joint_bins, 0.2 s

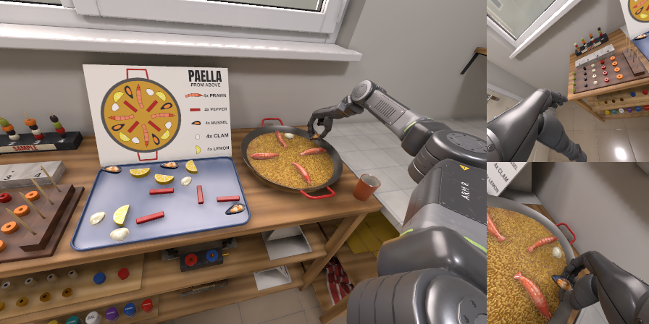R joints 116 83 -109 50 114 -59 -37, 462 -718 75, 0 -1 -100, 100 -3 0, 19, tips 15 29 124, 24 62 125, 6 63 125, -11 43 56, -22 42 51. L joints 76 76 -27 112 80 -98 28, 443 398 241, 0 0 -100, -100 0 0, 96, tips 15 12 123, 21 -106 124, 4 -106 125, -13 -107 122, -28 -104 102. Torso joints 188. Base. Head -39 34. Camera 139 -57 480, 56 -52 -65, -62 -78 10

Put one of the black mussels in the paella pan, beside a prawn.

128 128 128 128 128 128 128 11 128 128 128 128 128 128 128 128 128 128 128 128 128 128 128 128 128 128 128 128 128 128 255 128 128 128 128 128 128 128 128 128 128 128 128 128 128 128 128 128 128 128 128 128
